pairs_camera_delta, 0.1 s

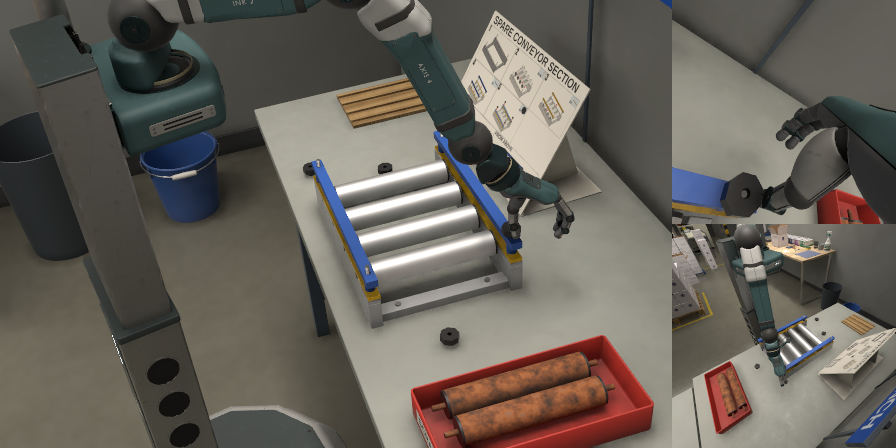R 369 10 1704, 13 79 60, 99 -5 -15, 59, tips 10 8 124, 24 82 125, 6 83 125. Base. Camera 1220, -12 -79 -60

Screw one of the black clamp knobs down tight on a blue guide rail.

position x=-3 y=-3 z=-3 rotation rx=+0.3 ry=+0.3 rz=+0.5 grip=+5 thumb thumb_x=+15 thumb_y=-4 thumb_z=+1 index index_x=+0 index_y=+0 index_z=+0 middle middle_x=+0 middle_y=+0 middle_z=+0 | base forward=+0 left=+0 turn_left=+0.0
